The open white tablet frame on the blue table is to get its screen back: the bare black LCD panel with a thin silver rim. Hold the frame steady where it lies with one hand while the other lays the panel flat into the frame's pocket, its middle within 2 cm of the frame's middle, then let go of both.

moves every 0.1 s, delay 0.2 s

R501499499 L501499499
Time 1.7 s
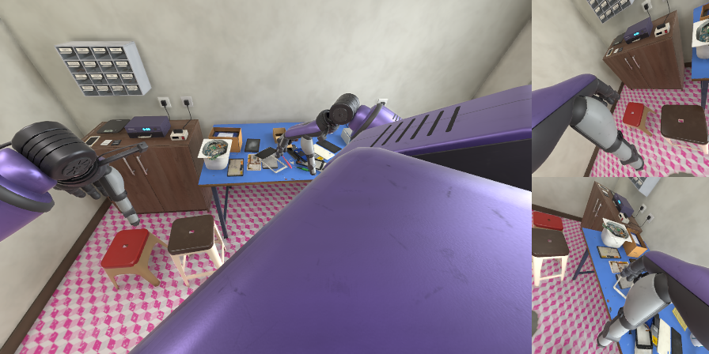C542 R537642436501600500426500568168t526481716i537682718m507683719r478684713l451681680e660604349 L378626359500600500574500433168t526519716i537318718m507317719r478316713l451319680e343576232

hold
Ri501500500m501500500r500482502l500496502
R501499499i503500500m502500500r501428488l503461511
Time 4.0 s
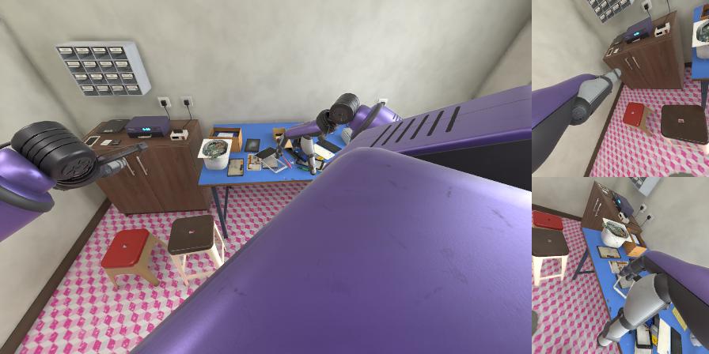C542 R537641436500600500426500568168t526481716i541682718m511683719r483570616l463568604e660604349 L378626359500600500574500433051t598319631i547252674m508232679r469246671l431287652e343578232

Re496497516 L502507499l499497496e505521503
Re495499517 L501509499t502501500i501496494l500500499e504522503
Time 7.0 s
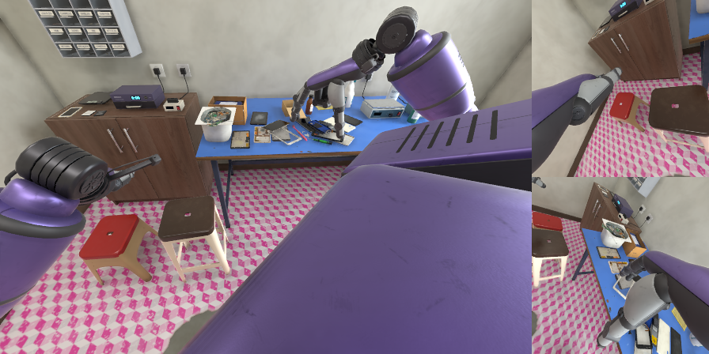C542 R550584424500600501426500568168t526481716i541682718m511683719r483570616l463568604e664584360 L391627347500600500574500433052t600319630i546250671m508232679r469246671l430285649e364606229

Re493500516 L501516499e503529505
R500500500e493501516 L501516500e503528506
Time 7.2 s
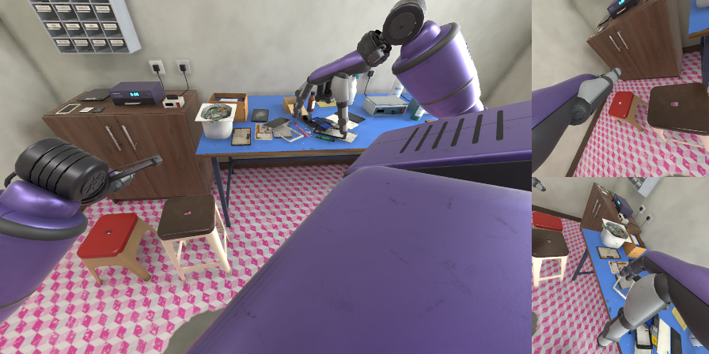C542 R551580423500600500426500568168t526481716i541682718m511683719r483570616l463568604e664581361 L393626346500600500574500433051t598318630i546250671m508232679r469246671l430285649e366608229

Re492501516 L500515500e503527506
Re493499514 L501513500e504524505
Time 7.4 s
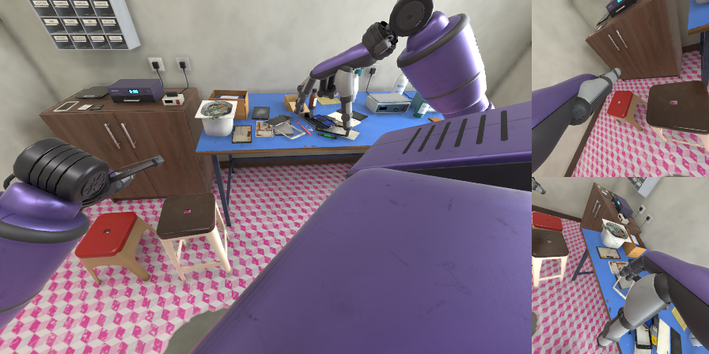C542 R553574421500600501426499568168t526481716i541682718m511683719r483570616l463568604e664579363 L394625344500600500574500433051t597318630i546250671m508232679r469246671l430285649e369611229

R501499499e494498512 L501511499e505522504
Re495497511 L501509500e505520503
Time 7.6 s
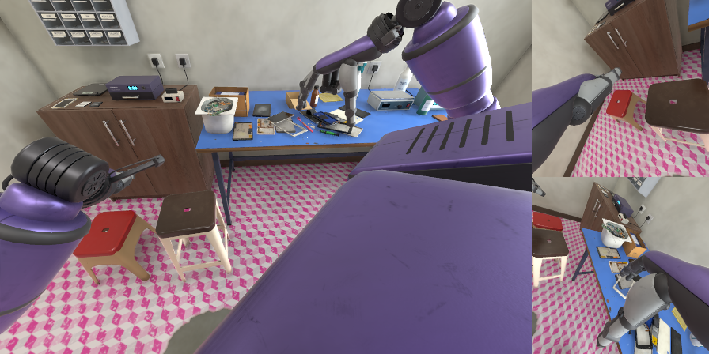C542 R554571420500600500426500568168t526481716i541682718m511683719r483570616l463568604e664577363 L395624343500600500574500433051t597318630i546250671m508232679r469246671l430285649e370611229

Re495497510 L501509500e505519502
Re495497509 L500508499e504516501
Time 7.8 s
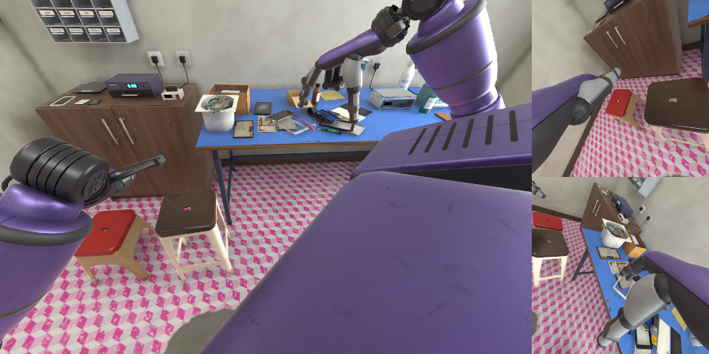C542 R555568420500600500426500568168t526481716i541682718m511683719r483570616l463568604e664575364 L396623342500600500574500433051t597318630i546250671m508232679r469246671l430285649e372612229

R500500499e496496508 L500506499e501512500
Re497495507 L501504499e499508500
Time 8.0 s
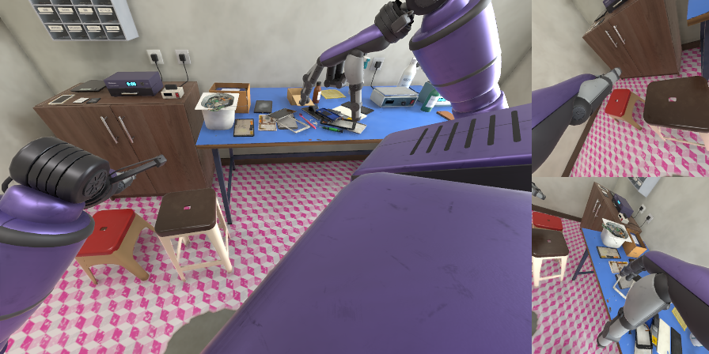C542 R556566419500600500426500568168t526481716i541682718m511683719r483570616l463568604e664574364 L397623342500600500574500433051t597318630i546250671m508232679r469246671l430285649e374614229

L501503500e498505499
L501501500e498502498
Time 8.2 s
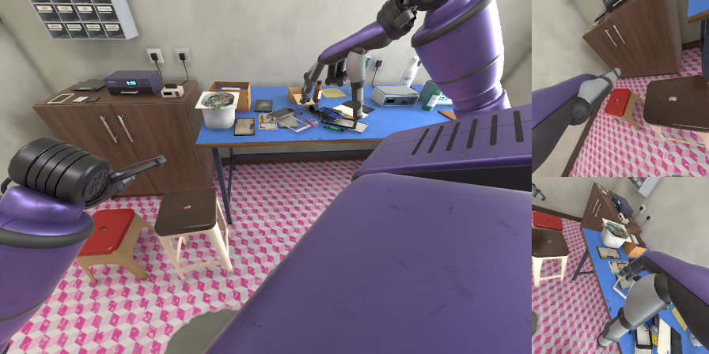C542 R556564418500600500426500568168t526481716i541682718m511683719r483570616l463568604e664573365 L398623341500600500574500433051t597318630i546250671m508232679r469246671l430285649e374614229

hold
hold
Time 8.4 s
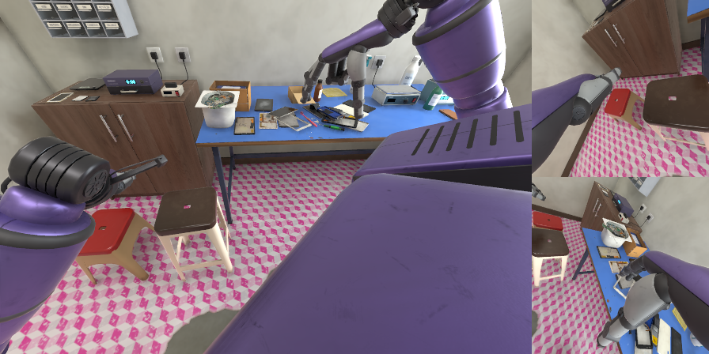C542 R557563418500600500426500568168t526481716i541682718m511683719r483570616l463568604e664572365 L398623341500600500574500433051t597318630i546250671m508232679r469246671l430285649e374614229

hold
hold
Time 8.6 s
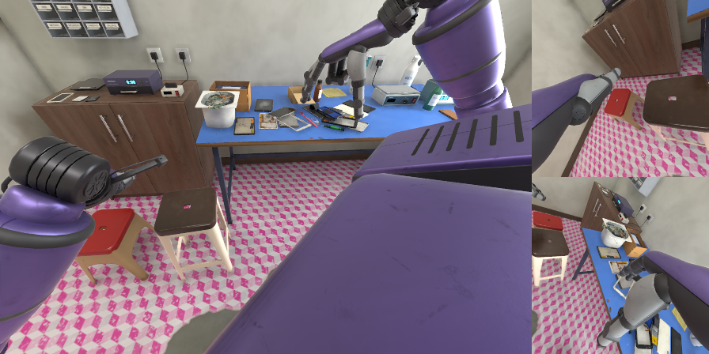C542 R557563418500600500426500568168t526481716i541682718m511683719r483570616l463568604e664572365 L398623341500600500574500433051t597318630i546250671m508232679r469246671l430285649e374614229

hold
R498498506t500505502i501491501m500494500 L510496502501502501500e495494501
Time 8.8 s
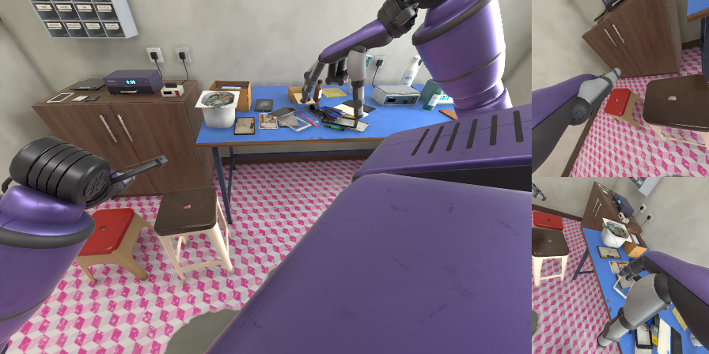C542 R557564418500600500426500568168t526481716i541682718m511683719r483570616l463568604e664572365 L398623341500600500574500433051t597318630i546250671m508232679r469246671l430285649e374614229

R495498514t500512502i501485501m500488500 L521492506501505501500e489483504
R491497524i500486500m500488500 L535487512502509502500e484469509
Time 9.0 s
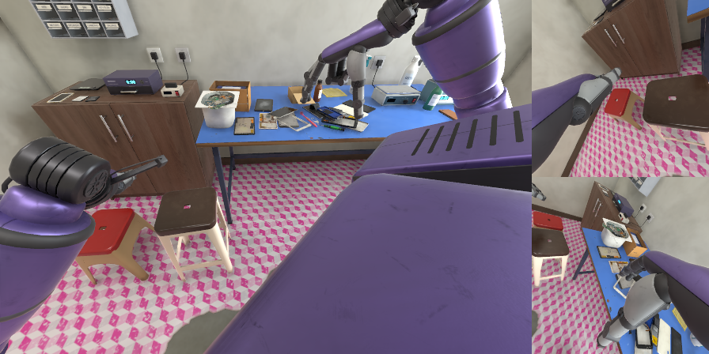C542 R556563419500600500426500568168t526482716i541680719m511682719r483570616l463568604e664572365 L399622341500600501573500432051t597318630i546250671m508232679r469246671l430285649e373613230

R488496531500501500500t500512500i500489500m500488500 L545484516503513502500e481459512
R486496535500501500500t500509499i500488500m500488500 L551485517504516502500e480453511
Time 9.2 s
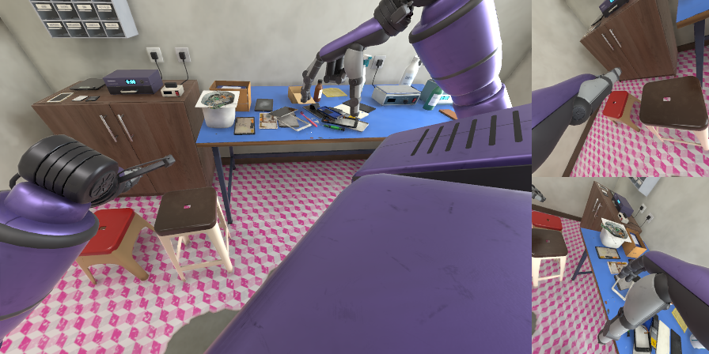C542 R555563422501600500426501567156t527490718i542670720m511674719r483570616l463568604e664571366 L404621343499600501571502429051t597318630i546250671m507232679r469246671l430285649e372610230

R486496536t500509499i500487500m500488500 L551487517504518501500e481452508
R485497535501501500500t500511500i500488500m500488500 L549488516505519500500e483455505
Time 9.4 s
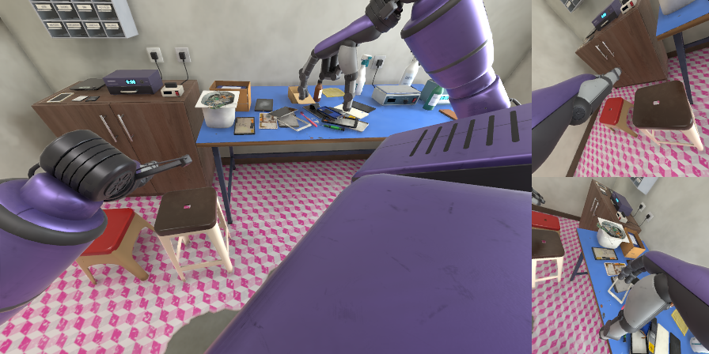C542 R552562430501600498426502568143t527496718i541664719m511668719r483570616l463568604e662566369 L414618347496600504563506422051t597318630i546250671m508232679r469246671l430285649e368601234

R485497535t500513500i500488500m500488500 L547490516506519499500e491475503
R485498536t500513500i500488500m500488500 L546493516506518498500e499497501
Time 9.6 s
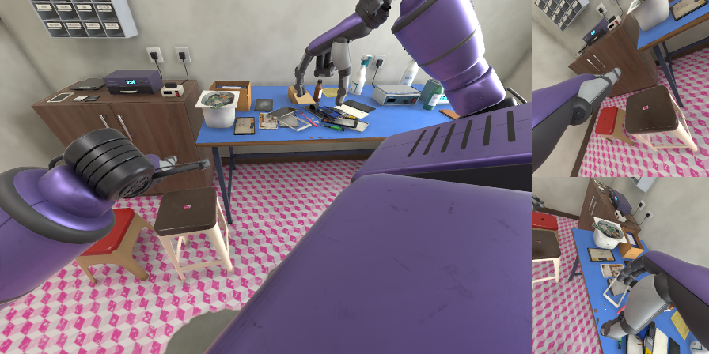C542 R549562437502600496426504567129t527502717i541654719m511660719r483570616l463568604e660561373 L424616351493600506551509415051t597318630i546250671m508232679r469246671l430285649e365589238

R486499536502502501500t500511500i500488500m500488500 L545495516506518498500e503509500
R486499535t500511500i500488500m500488500 L543495517507519498500e503511499
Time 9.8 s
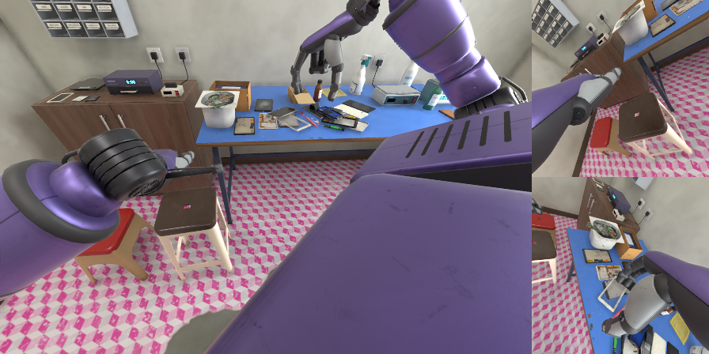C542 R546561445503600495426505567113t527511718i541647719m511652719r483570616l463568604e657555376 L434614355493599510539512409051t597318630i546250671m508232679r469246671l430285649e364580240

R485500535502502501500t500511500i500490500m500488500 L542495517507519498500e503513498
R486501536502502500500t500510500i500495500m500489500 L541496517508518498500e503515497
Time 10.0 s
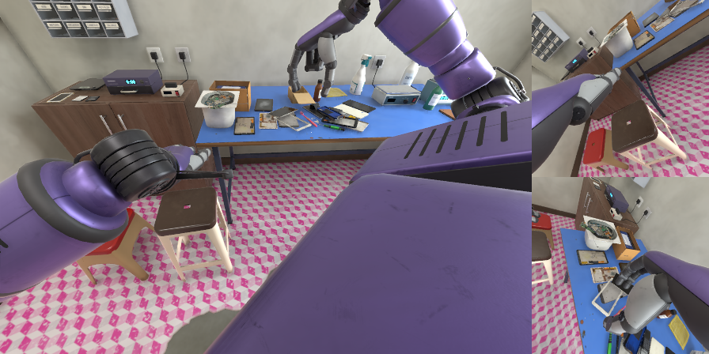C542 R542561453503600494427506568099t527517718i541639719m511644719r483570616l463568604e654550379 L444613358494599514526515405051t597318630i546250671m508232679r469246671l430285649e365580242

R486502536502502500500t500510500i500497500m500495500 L541497517508518497500e504515497
R485503536502502500500t500499500i500499500m501500500 L541499518508518497500e504516497
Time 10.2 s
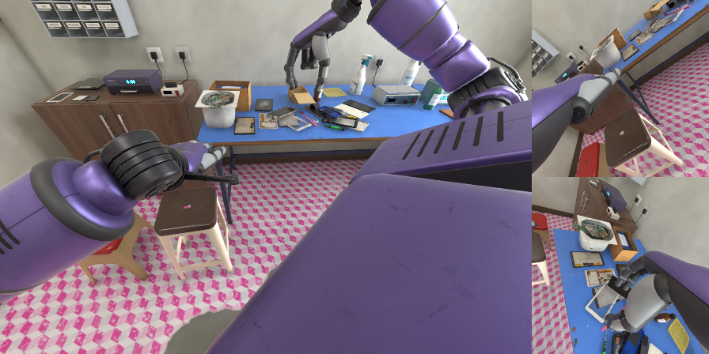C542 R539561460504600493427507568084t527524718i541633719m511637719r483570616l463568604e651545382 L453612362497598518512518402051t597318630i546250671m508232679r469246671l430285649e367580243

R486505536502502500500t500506499i500494499m500496499r500501498l500501498 L540500519508517496500e506517498
R486508535501502500500t500502500i500499500m500498500r500501500l500501500 L541501520508517496500e506514500
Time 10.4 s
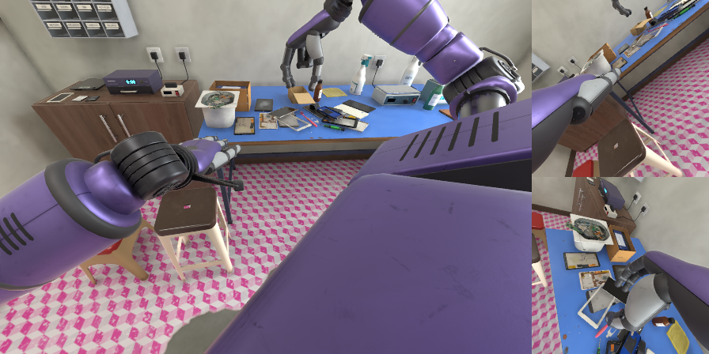C542 R535562470505600492428509569076t527530718i541631719m511633719r483570616l463568604e644537387 L464612368501597523495523403051t597318630i546250671m508232679r469246671l430285649e369581245

R486510534501502500500t500508499i500497499m500496499r500500499l500500499 L541501521508517496500e500494502
R487514533502502500500t501518498i499493499m500492498r500500496l501500496 L542501523508518495500e496472506
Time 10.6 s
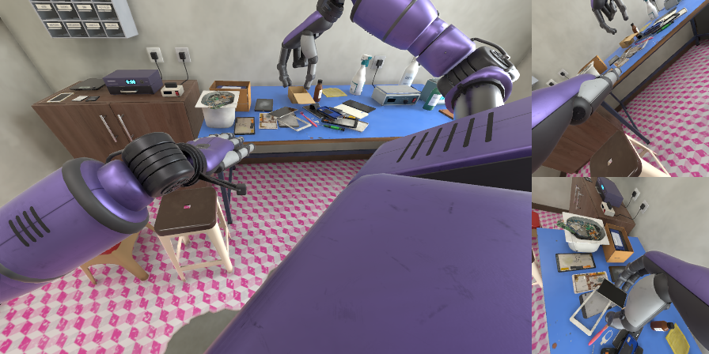C542 R533563476506599490428511569074t527530717i541629719m511632719r483571615l463569603e642535389 L470613371504597525486525404051t597318630i546250671m508232679r469246671l430285649e370581246

R488517531502502500500t499500500i500502500m500501500r500500501l501499501 L542501525508517494500e498464509
R490524527r500500502 L543503526508516494500e509481512
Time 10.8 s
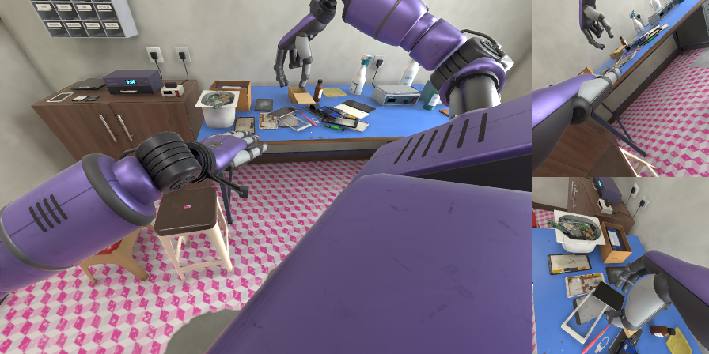C542 R530566483507599488429513569069t527534717i541628719m511630719r483571615l462569604e636530392 L480614376508596528473529408051t597318630i546250671m508232679r469246671l430285649e372578249

R491530523m500505502l500500503 L543505528507514494500e519502514
R494533516t500496501 L543506531506510494500e528514518
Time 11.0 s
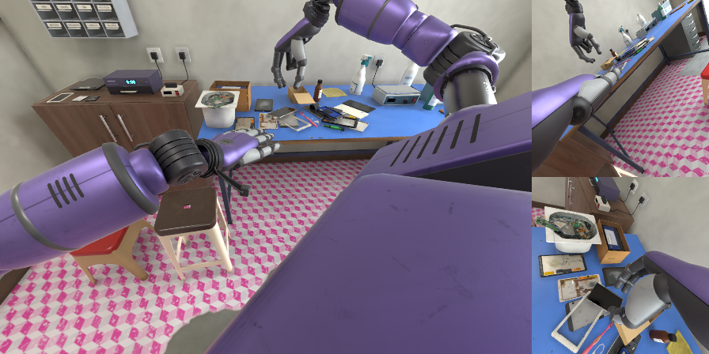C542 R527570490507599488429514569062t527540717i541627719m511628718r483570614l463568603e631527394 L490614382514595529461532414051t597318630i546250671m508232679r469246671l430285649e372566252

R497535510 L542507533505506495500e534518520
R499535505 L538509533e537521519
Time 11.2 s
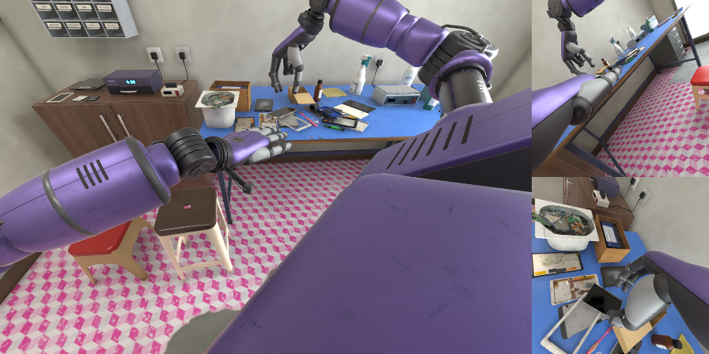C542 R525577495507599488429514569072t526533717i541631719m511631719r483570616l463568604e628527396 L499616388519594529452535419051t597318630i546250671m508232679r469246671l430285649e377562257

R500533502 L533509532e536521517
R500524500 L524507525e528521511
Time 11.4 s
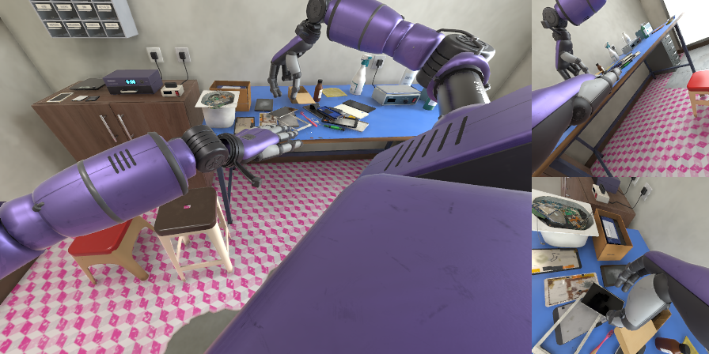C542 R525584497507599489430513570072t526533718i541631719m511631720r483570616l462568604e628528396 L508618395523593528449536422051t597318630i546250671m508232679r469246671l430285649e385562262

R501516498 L515505517505498498500e517519505
R501506498 L507502509
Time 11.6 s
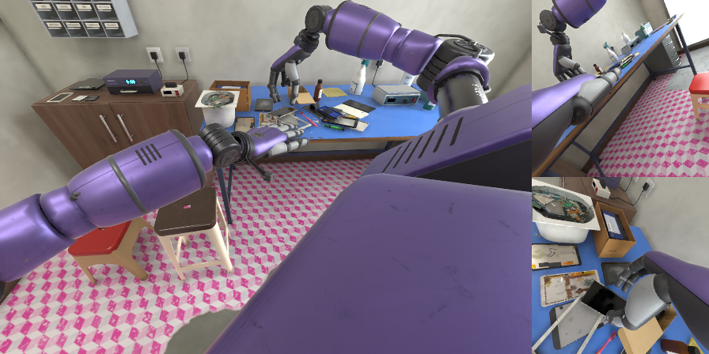C542 R524591497507599489430512570072t526533718i541631719m511631720r483570616l462568604e629530396 L515620401523593528449536422051t597318630i546250671m508232679r469246671l430285649e394563267

hold
hold
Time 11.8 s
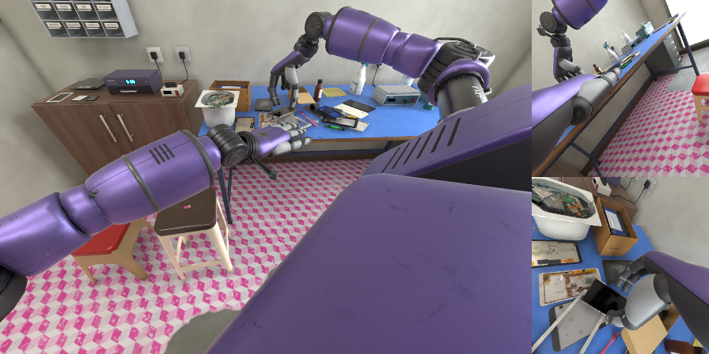C542 R524594497506599490430512570072t526533718i541631719m511631720r483570616l462568604e630532396 L517622404523593529450538422051t597318630i546250671m508232679r469246671l430285649e399564269

hold
hold
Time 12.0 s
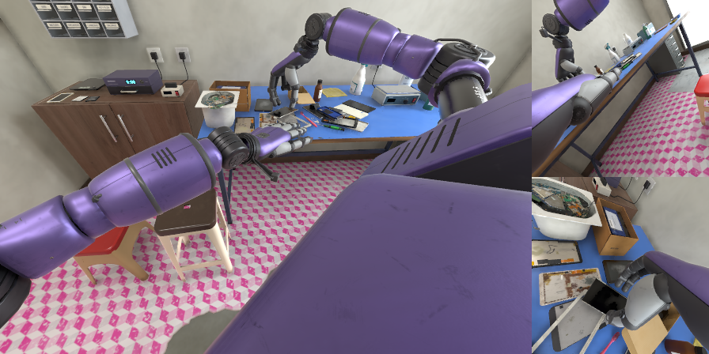C542 R524595497506599490430511570072t526533718i541631719m511631720r483570616l462568604e630532395 L517622405524592531451539422051t597318630i546250671m508232679r469246671l430285649e400566269

hold
R501498499 L501498498
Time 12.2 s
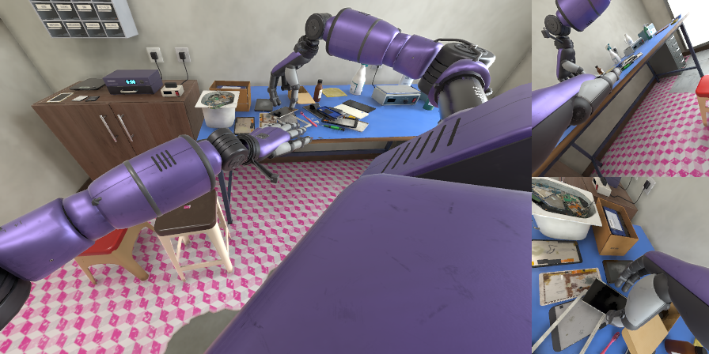C542 R524595497506599490430511570072t526533718i541631719m511631720r483570616l462568604e630532395 L517622405524592532451540423051t597318630i546250671m508232679r469246671l430285649e399567269

R501497498 L502498498
hold
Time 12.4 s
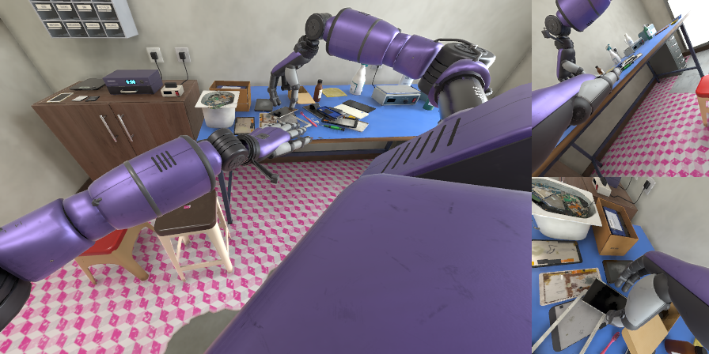C542 R524595497506599490430511570072t526533718i541631719m511631720r483570616l462568604e630532395 L517622405524591532451540423051t597318630i546250671m508232679r469246671l430285649e399567268

hold
hold
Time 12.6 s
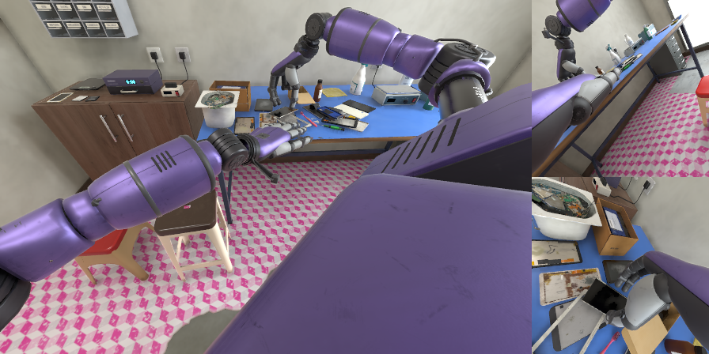C542 R524594497506599490430511570072t526533718i541631719m511631720r483570616l462568604e630532395 L518621405524591532451540423051t597318630i546250671m508232679r469246671l430285649e399567268

R501500499
R501501499
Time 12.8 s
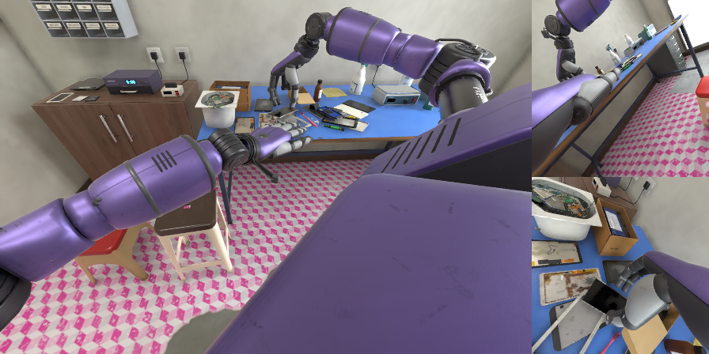C542 R524594497506599490430511570072t526533718i541631719m511631720r483570616l462568604e630532395 L518622405524591532451540423051t597318630i546250671m508232679r469246671l430285649e399567269

R501503500499500500500
R501505500
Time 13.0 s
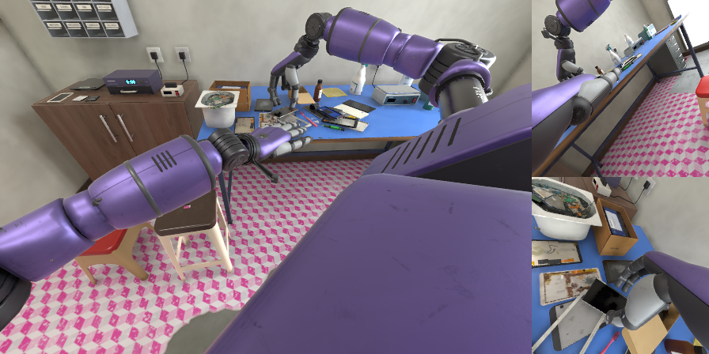C542 R524594497506599490430511570072t526533718i541631719m511631720r483570616l462568604e630532395 L518621405524591532451540423051t597318630i546250671m508232679r469246671l430285649e399567269

R501505499
R502504499
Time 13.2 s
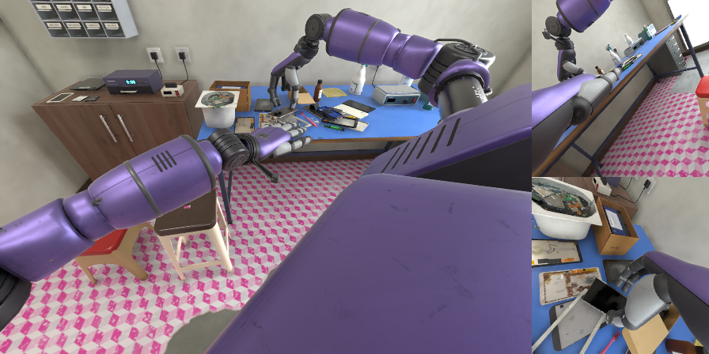C542 R525596497506599489430512570072t526533718i541631719m511631720r483570616l462568604e630532396 L518621405524591532451540423051t597318630i546250671m508232679r469246671l430285649e399567269

R501504499
R501505498
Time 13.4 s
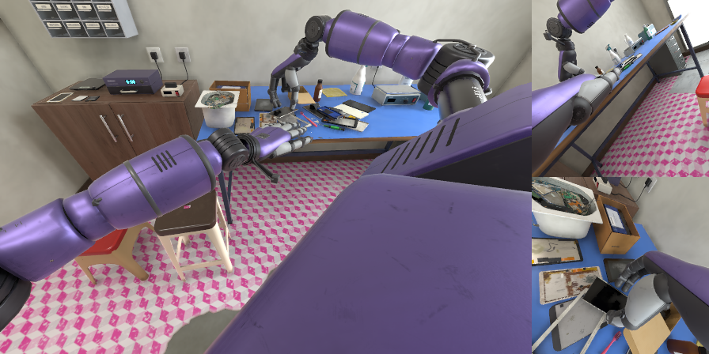C542 R525597497506599489430512570072t526533718i541631719m511631720r483570616l462568604e630532395 L518622405524591532451540423051t597318630i546250671m508232679r469246671l430285649e399567269

R501505498
R501504498
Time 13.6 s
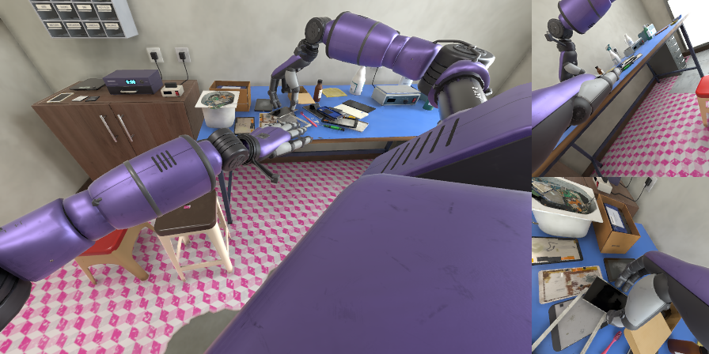C542 R525598497506599489430512570072t526533718i541631719m511631720r483570616l462568604e630533395 L518621405524591532451540423051t597318630i546250671m508232679r469246671l430285649e399567269

R501504498
R501506498
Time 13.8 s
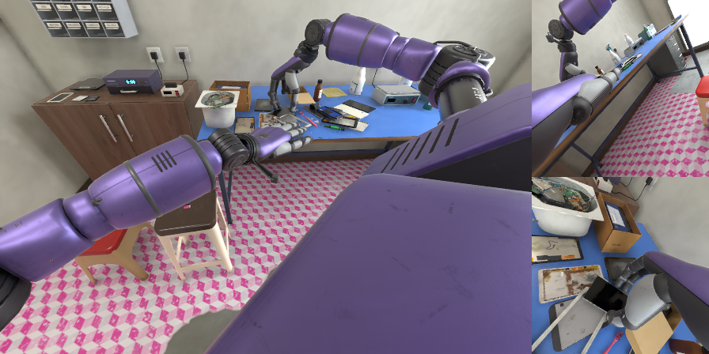C542 R525599497506599489430512570072t526533718i541631719m511631719r483570616l462568604e631533395 L518622405524591532451540423051t597318630i546250671m508232679r469246671l430285649e399567269

R502508498
R501499499 L500499499
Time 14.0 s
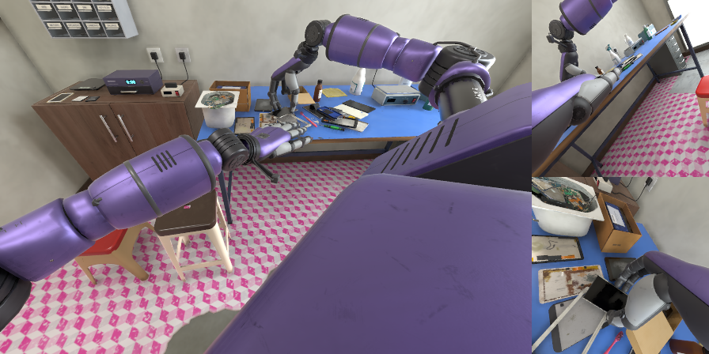C542 R525599497506599490430511570072t526532718i541631719m511630719r483570616l462568604e631534395 L518621405524591532451540423051t597318630i546250671m508232679r469246671l430285649e399567269

Ri500500501m500502501
hold
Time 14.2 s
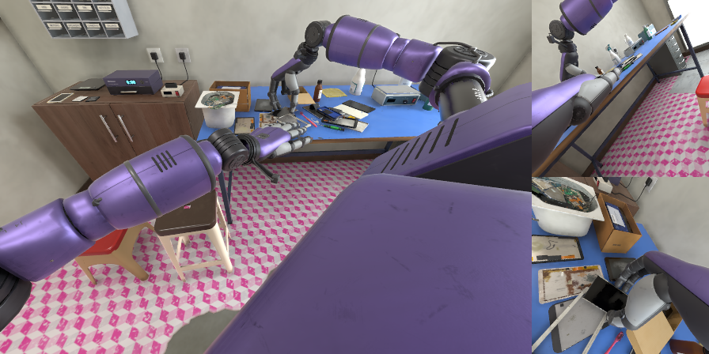C542 R525600497506599490430511570072t526532718i541631719m511630719r483570616l462568604e631534395 L518622405524591533451540423051t597318630i546250671m508232679r469246671l430285649e399567269

hold
Rt500501500
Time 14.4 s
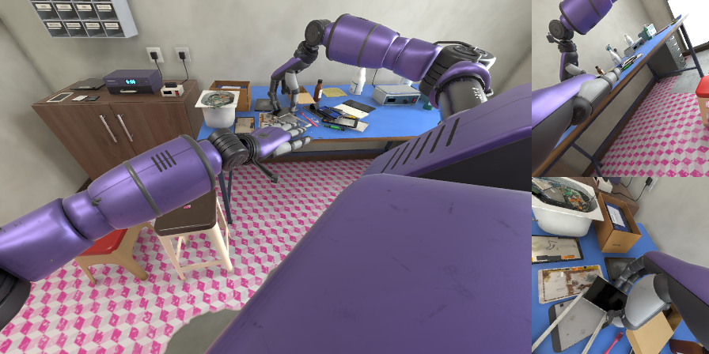C542 R525599497506599490430511570073t526532718i541631720m511631719r483570616l462568604e631533395 L517621405524591532451540423051t597318630i546250671m508232679r469246671l430285649e399567269

Rm501500500 L501500499
Rt500509500i500490500m500492500
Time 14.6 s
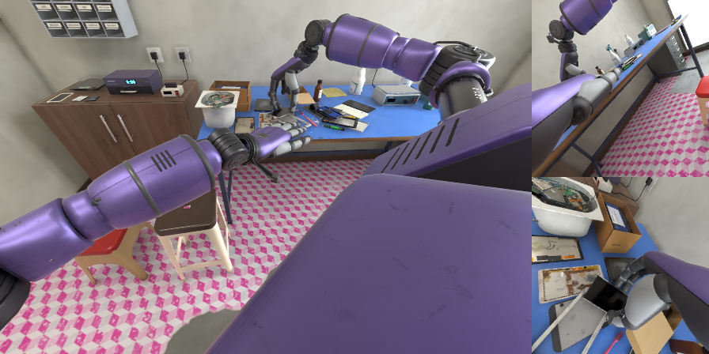C542 R525599497506599490430511570073t526532718i541631720m511631719r483570616l462568604e631533395 L517621405524591532451540423051t597318630i546250671m508232679r469246671l430285649e399567269

Rt500513500i500487500m500488500
Rt500513500i500486500m500488500
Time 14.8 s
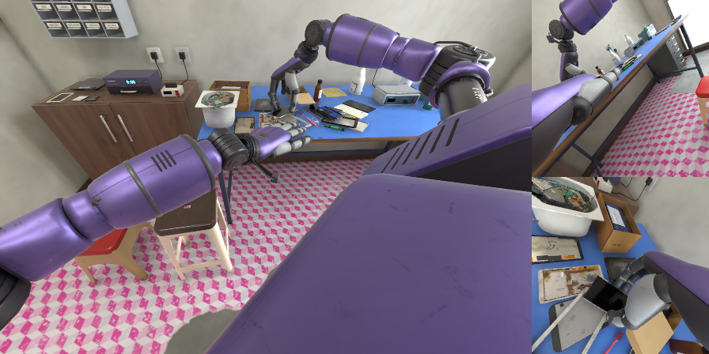C542 R525599497506599490430511570072t526533718i541631720m511631719r483570616l462568604e631533395 L518621405524591532451540423051t597318630i546250671m508232679r469246671l430285649e399567269

R502501498t500512499i500485499m500487499
Rt501505498i500498499m500497498r500500499
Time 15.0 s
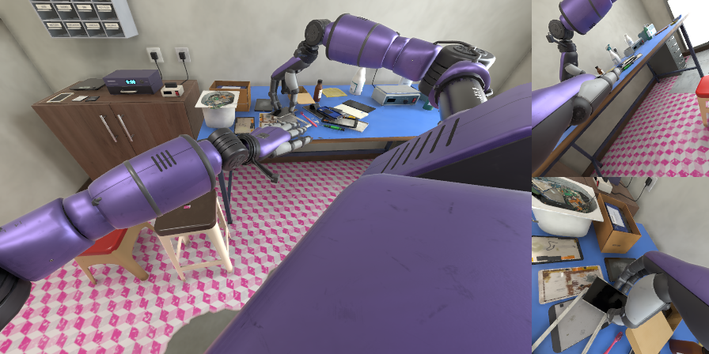C542 R525599497506599490430511570060t526537719i542622720m511625720r483570616l462568604e631533395 L518621405524591532451540423051t597318630i546250671m508232679r469246671l430285649e399567269

Rt502510497i499497498m500496497r500501496l501500496
Rt502515497i499497498m499495497r500500495l501501495
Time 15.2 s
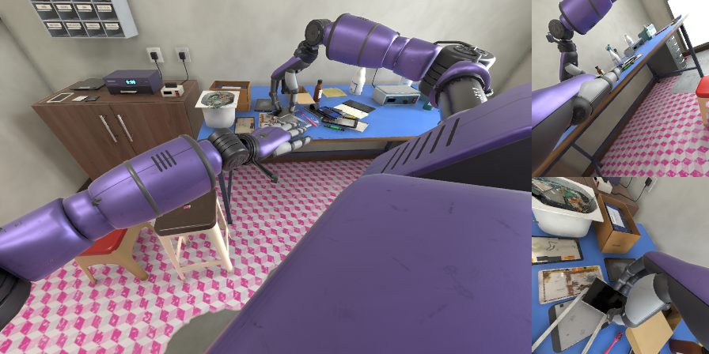C542 R525599497506599490430511570058t525536719i542618721m512623721r483570616l462568604e631533395 L518621405524591532451540423051t597318630i546250671m508232679r469246671l430285649e399567269

Rr500500495l502501495
Rr500500495l501501496
